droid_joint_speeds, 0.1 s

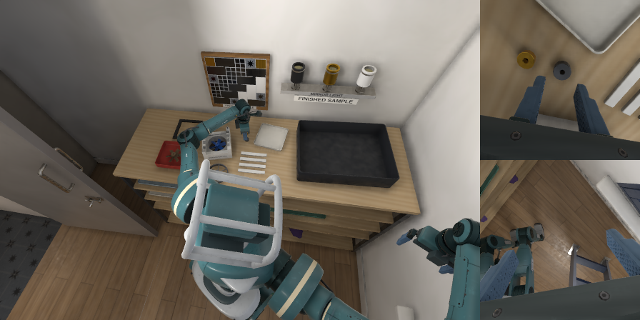R joints -2 116 18 99 119 -100 16, 362 -441 283, 0 0 -100, 0 -100 0, 110. L joints 68 56 -62 78 -104 97 156, 516 404 48, 0 1 -100, -68 -74 0, 37. Torso joints 373. Base. Camera -67 -175 1055, 37 41 -84, 66 -75 -7

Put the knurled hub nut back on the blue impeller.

[0.00, 0.01, 0.00, 0.00, 0.00, 0.00, 0.00, 0.00, -0.14, -0.03, -0.04, -0.04, -0.05, -0.18, -0.02, 0.66, -0.001, 0.000, 0.000, 0.00]
